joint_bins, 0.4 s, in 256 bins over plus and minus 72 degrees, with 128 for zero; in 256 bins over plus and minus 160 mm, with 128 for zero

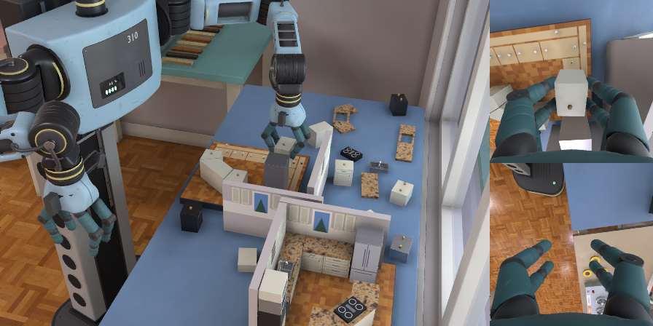R joints 83 96 -72 133 99 -98 28, 327 -351 227, 0 0 -100, 99 16 0, 56, tips 19 -36 131, 19 36 131, -19 36 131, -19 -36 131. L joints 83 62 -93 117 -97 84 66, 414 228 112, -1 0 -100, 99 17 -1, 34, tips 19 25 130, 19 -25 131, -19 -25 131, -19 25 131. Torso joints 704. Base. Camera 950 -786 894, -44 68 -59, 84 54 0

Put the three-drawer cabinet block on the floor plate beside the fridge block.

128 128 128 128 128 128 128 128 128 128 128 128 128 128 128 128 128 128 128 128 124 121 126 123 123 124 136 42 128 128 128 128 128 128 128 128 128 128 128 128 128 128 128 128
